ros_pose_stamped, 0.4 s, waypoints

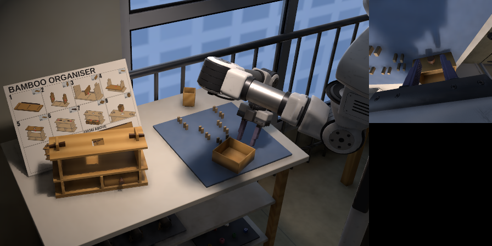R 595 -173 52, 1 39 -92, -100 4 0, 42. Base. Camera -19 1070 1081, 47 -67 -58, -80 -60 3
pose: {position: {x: 0.5948, y: -0.1729, z: 0.0517}, orientation: {x: -0.679, y: 0.706, z: 0.140, w: 0.145}}
gripper: {position: 0.0424}
base: {forward: 0.0000, left: 0.0000, turn_left: 0.000}

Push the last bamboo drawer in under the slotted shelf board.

pose: {position: {x: 0.5947, y: -0.1618, z: 0.0264}, orientation: {x: -0.679, y: 0.706, z: 0.140, w: 0.144}}
base: {forward: -0.0001, left: 0.0002, turn_left: 0.000}
